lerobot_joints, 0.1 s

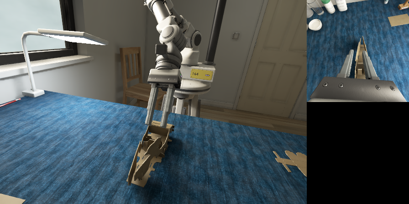R joints 34 60 50 89 85 -29 76, 723 -23 130, 64 1 -77, -15 -98 -13, 28. Torso joints 245. Camera 1064 44 326, -90 -21 -38, -25 97 7
{"j1.pos": 34.2, "j2.pos": 59.6, "j3.pos": 50.3, "j4.pos": 88.7, "j5.pos": 85.5, "j6.pos": -28.9, "j7.pos": 75.6, "grip.pos": 35, "t1.pos": 244.7}

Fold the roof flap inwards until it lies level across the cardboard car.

{"j1.pos": 31.7, "j2.pos": 60.7, "j3.pos": 50.2, "j4.pos": 84.8, "j5.pos": 89.6, "j6.pos": -33.2, "j7.pos": 76.0, "grip.pos": 35, "t1.pos": 244.7}
